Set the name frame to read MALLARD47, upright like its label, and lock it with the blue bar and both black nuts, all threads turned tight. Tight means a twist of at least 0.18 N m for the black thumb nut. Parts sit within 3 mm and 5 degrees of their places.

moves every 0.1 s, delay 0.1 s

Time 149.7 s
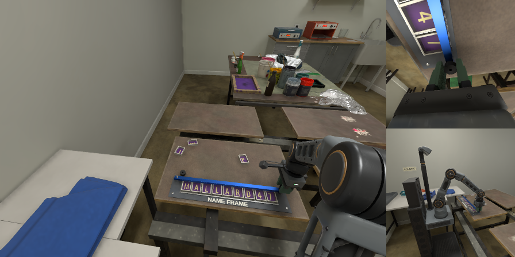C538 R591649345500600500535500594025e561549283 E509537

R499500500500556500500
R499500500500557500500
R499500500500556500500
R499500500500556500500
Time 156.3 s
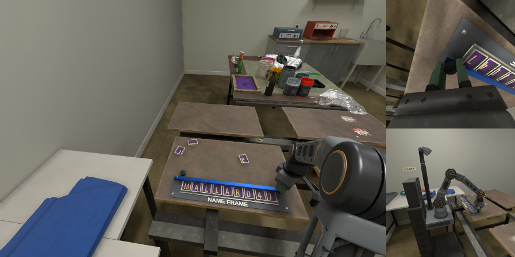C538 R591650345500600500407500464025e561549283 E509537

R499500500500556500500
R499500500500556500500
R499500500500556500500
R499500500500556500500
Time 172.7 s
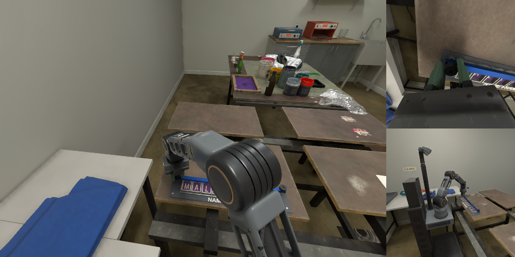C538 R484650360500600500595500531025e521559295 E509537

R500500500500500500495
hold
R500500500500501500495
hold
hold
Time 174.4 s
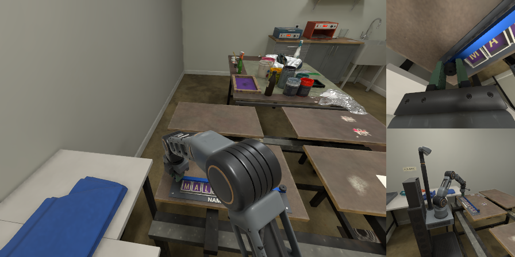C538 R484650360500600501558500419024e521559295 E509537

R500502499500557500500
R500502499500557500500
R501502499500557500500
R501502499500557500500
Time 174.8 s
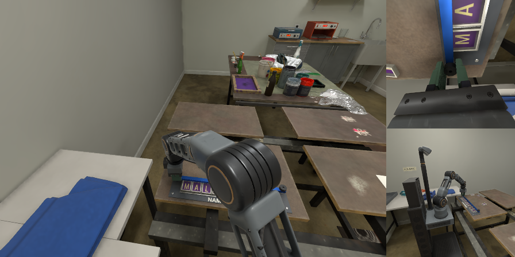C538 R484650360500600501479501402024e521559295 E509537

R501502499500557500500
R501502499500557500500
R500502499500556500500
R500502499500556500500
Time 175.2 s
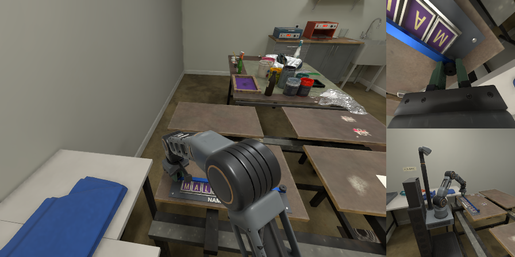C538 R484650360500600500413501450024e521559296 E509537

R500502499500557500500
R500502499500557500500
R500501499500557500500
R500501499500557500500
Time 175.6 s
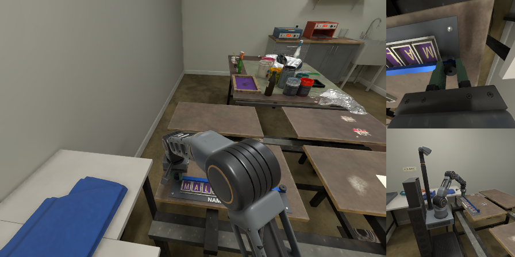C538 R484650360500600500405500530024e521559296 E509537

R500501499500557500500
R500501499500557500500
R500501499500557500500
R499501499500557500500
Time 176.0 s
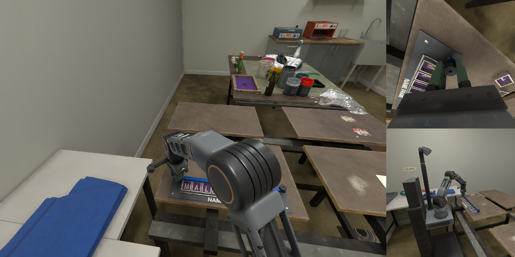C538 R484650360500600500459500591024e521559296 E509537

R499501499500556500500
R499501499500557500500
R499501499500557500500
R499501499500553500500
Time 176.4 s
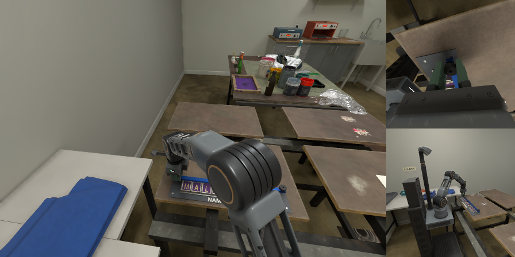C538 R484650360500600501540499592024e521559295 E509537

R499501500500534500500
hold
hold
hold
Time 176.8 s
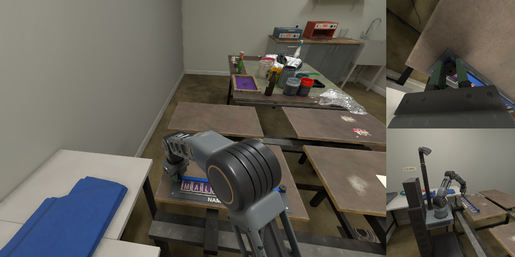C538 R484650360500600501572499569024e521559296 E509537

R499501500500501500511
hold
R499501500500500500500
hold
hold
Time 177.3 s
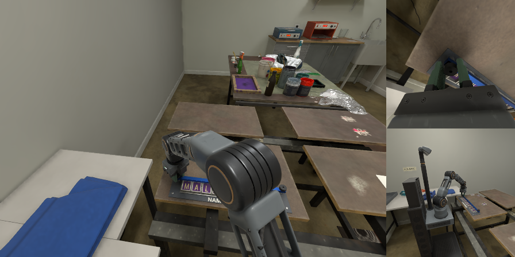C538 R484650360500600501573499569035e521559295 E509537

hold
R500500500500488500500
R501500500500465500500
R501500500500450500500
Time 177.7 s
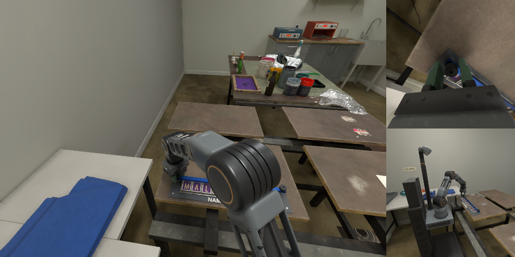C538 R484650360500600501562499578035e521559296 E509537

R500499500500445500500
R500499500500444500500
R500499500500444500500
R500500500500444500500
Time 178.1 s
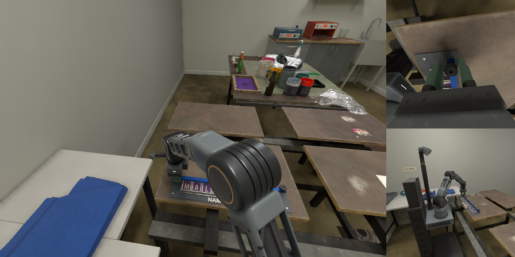C538 R484650360500600501486499599035e521559295 E509537

R500500500500444499500
R500500500500444499500
R500499500499444500500
R500499500499444500500
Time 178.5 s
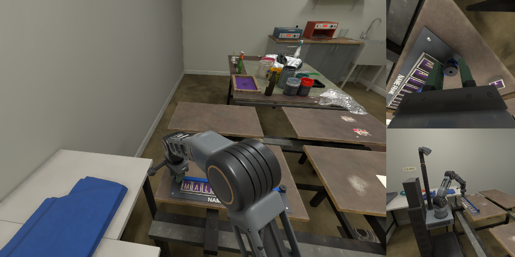C538 R484650360501600501412500547035e521559295 E509537

R500500500500444500500
R500500500500444500500
R500499500500444500500
R500499500500444500500
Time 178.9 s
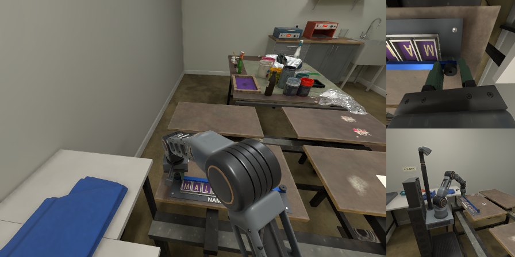C538 R484650360500600501403501476035e521559295 E509537

R500500499500444500500
R500500500500444500500
R500500500500444500500
R501500500500444499500
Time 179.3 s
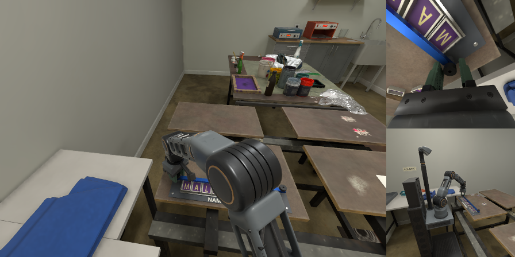C538 R484650360500600501453501412035e521559295 E509537

R501499500500444499500
R500499500500444500500
R500499500500444500500
R500500500500444500500
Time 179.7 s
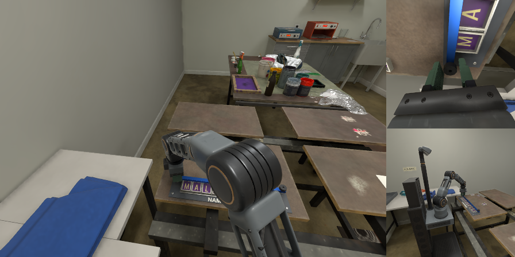C538 R484650360500600501534501406035e521559295 E509537

R500500500499444500500
R500500500500444500500
R500500500500444500500
R500499500500444500500
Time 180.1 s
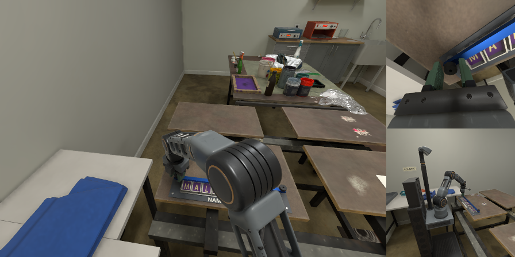C538 R484650360500600501592500462035e521559295 E509537

R500499500500445500500
R500499500500457500500
R500500500500478500500
hold
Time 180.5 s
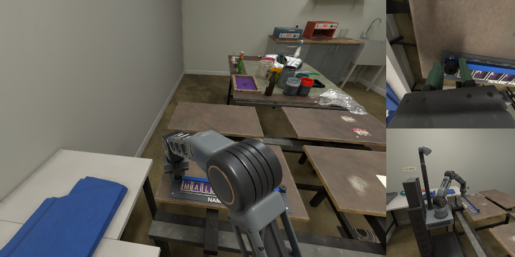C538 R484649360500600501596500530035e521559295 E509537

hold
R501500500500501500494
hold
hold
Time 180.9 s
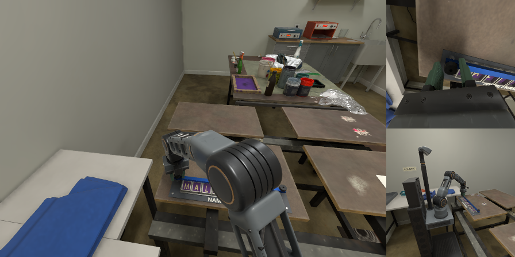C538 R484649360500600501595500531035e521559295 E509537

hold
R500500500500500500494
hold
R500500500500500500494
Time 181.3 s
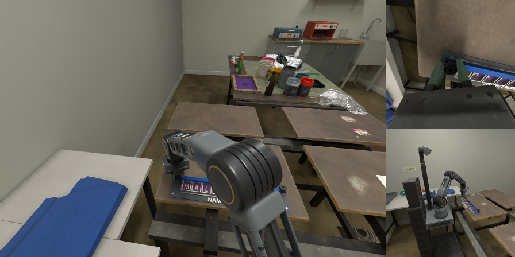C538 R484649360500600501595500531026e521559295 E509537

hold
R500500500500512500500
R500500500500535500500
R500500500500551500500
R500500500500555500500
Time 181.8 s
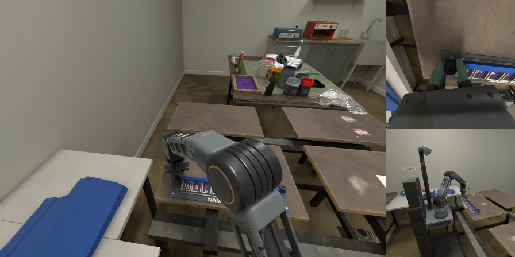C538 R484649360500600501600500498026e521559295 E509537

R500500500500555500500
R500500500500556500500
R500500500500556500500
R500500500500557500500
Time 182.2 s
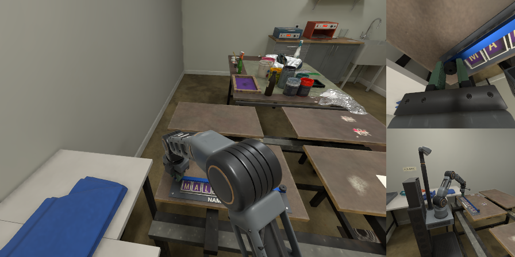C538 R484649360500600500566500425026e521559295 E509537

R500500499500557500500
R500500499500556500500
R500500499500556500500
R500500499500556500500
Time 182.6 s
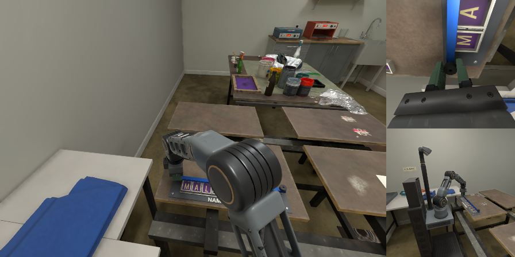C538 R484649360500600500489500401026e521559295 E509537

R500500499500556500500
R500500499500556500500
R500500499500556500500
R500500499500556500500
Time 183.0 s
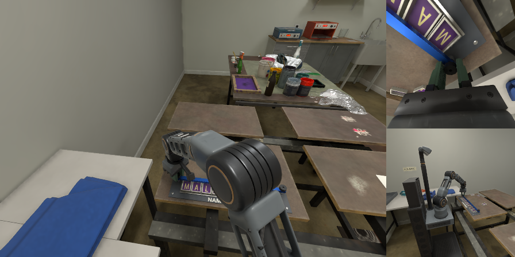C538 R484650360500600500419500441026e521559295 E509537

R500500499500557500500
R500500499500557500500
R500500499500556500500
R500500499500556499500
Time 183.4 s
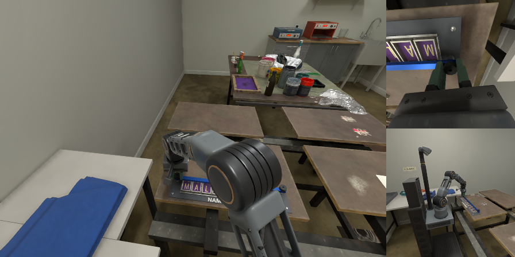C538 R484650360500600500402500521026e521559295 E509537

R500500499500556499500
R500500499500556500500
R500500499500556500500
R500500499500557499500
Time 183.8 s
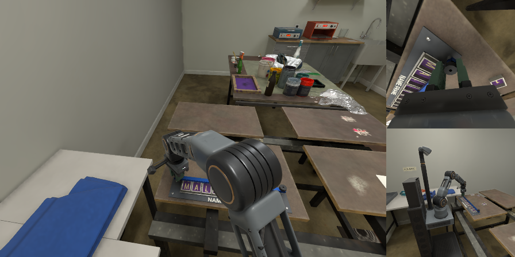C538 R484650360500600500450500586026e521559295 E509537

R499500499500557500500
R499500499500556500500
R499500499500556500500
R499500499500556500500
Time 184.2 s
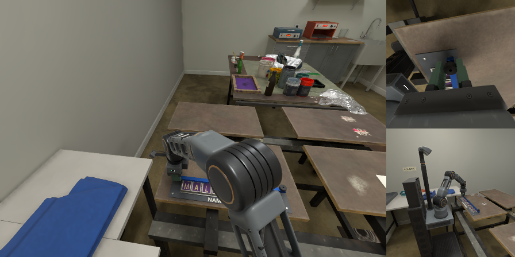C538 R484650360500600500530499595026e521559295 E509537

R499500499500544500500
R500500499500522500500
hold
hold
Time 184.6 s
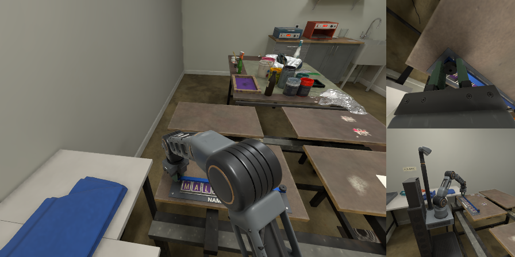C538 R484650360500600500573499569026e521559295 E509537

R500500500500500500510
hold
hold
hold
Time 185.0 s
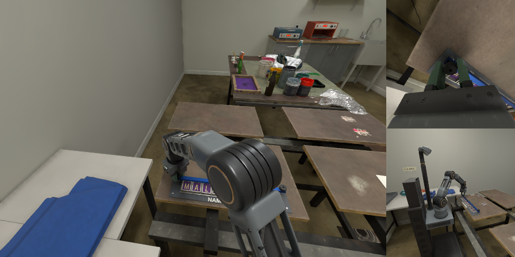C538 R484650360500600500573499569036e521559295 E509537

R500500499500496500500
R500500500500477500500
R500500500500456500500
R500500500500446500500
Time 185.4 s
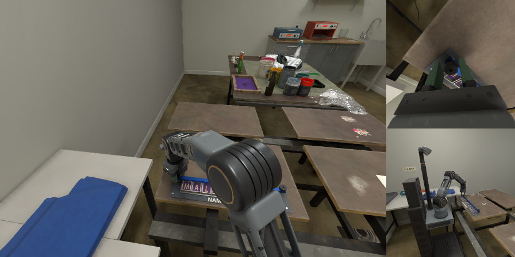C538 R484650360500600500546499589036e521559295 E509537

R500500500500444500500
R500500500500444500500
R500500500500444500500
R500500500500444500500
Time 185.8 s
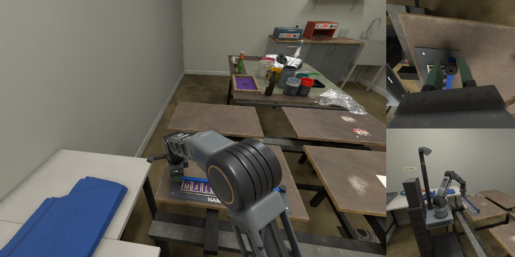C538 R484650360500600501465500594036e521559295 E509537

R500500500500444500500
R500500500500444500500
R500500500500444500500
R500499500500444500500
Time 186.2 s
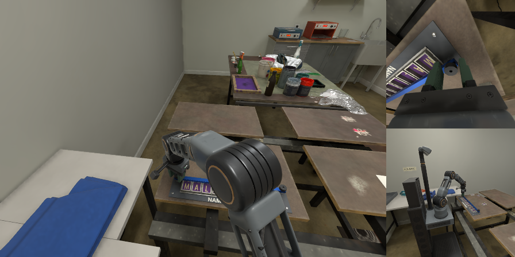C538 R484650360500600501407500537036e521559295 E509537

R500499500500444499500
R500500500500444499500
R500501500499444500500
R500500500499444500500
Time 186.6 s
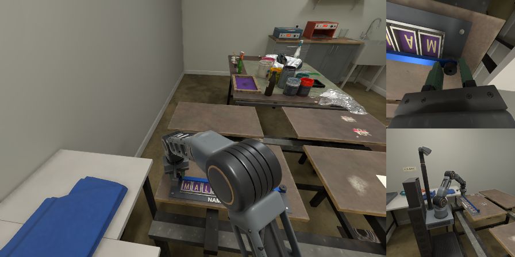C538 R484650360501600500410501456036e521559295 E509537

R500500500500444500500
R500500500500444500500
R501500500500445500500
R501500500500445500500
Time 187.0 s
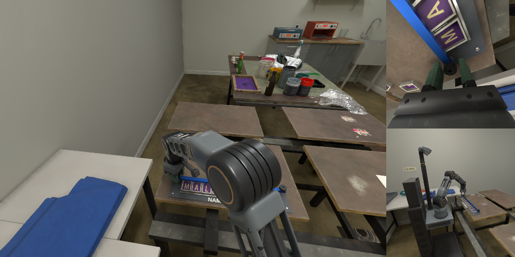C538 R484650360501600500472501404036e521559295 E509537

R500499500500444500500
R500499500500444500500
R500500500500444500500
R500500500500444500500
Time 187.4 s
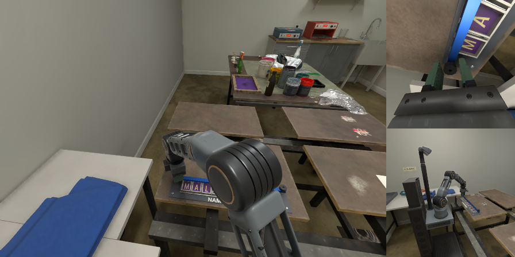C538 R484650360500600501552500415036e521559295 E509537

R500500500500444500500
R500500500500444500500
R500500500500444500500
R500500500500444500500
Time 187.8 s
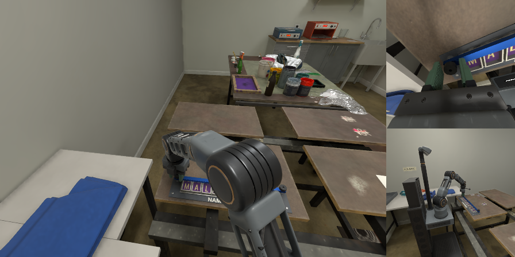C538 R484650360500600501598500481036e521559295 E509537

R500500500500448500500
R500500500500467500500
hold
hold
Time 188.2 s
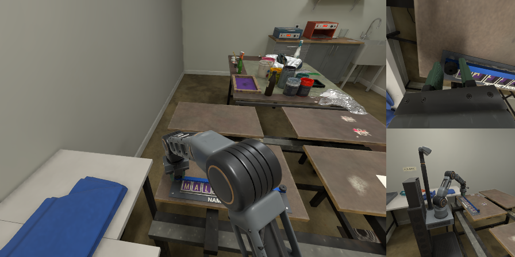C538 R484650360500600501595500531036e521559295 E509537

R500500500500500500494
hold
hold
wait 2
R500500500500500500494
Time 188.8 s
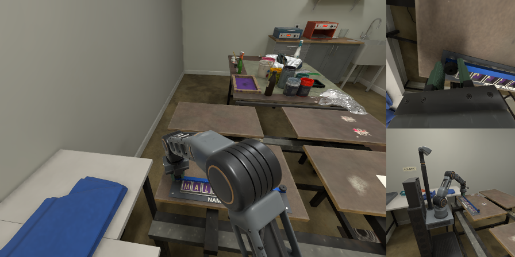C538 R484650360500600501595500531030e521559295 E509537

hold
R500500500500500500494
hold
R500500500500500500494
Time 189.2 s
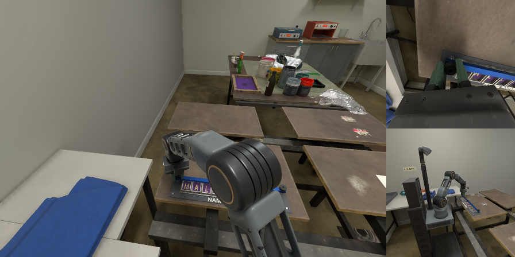C538 R484650360500600501595499531024e521559295 E509537

R500500500500504500500
R500500500500523500500
R500500500500544500500
R500500500500555500500
